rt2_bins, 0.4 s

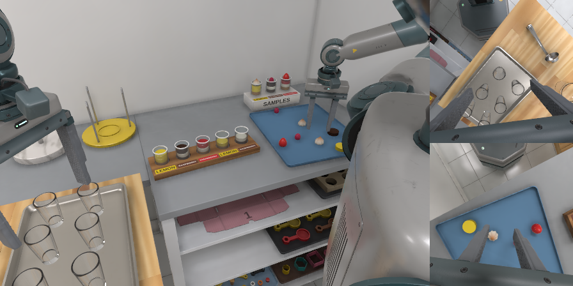R 184 -629 109, 1 0 -100, 99 11 1, 54. L 551 112 315, 0 0 -100, 0 100 0, 128. Base. Camera 182 308 637, 33 -76 -56, -93 -37 -4

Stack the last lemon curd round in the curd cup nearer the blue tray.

0 75 105 97 128 128 128 148 128 128 128 128 128 128 0 128 128 128
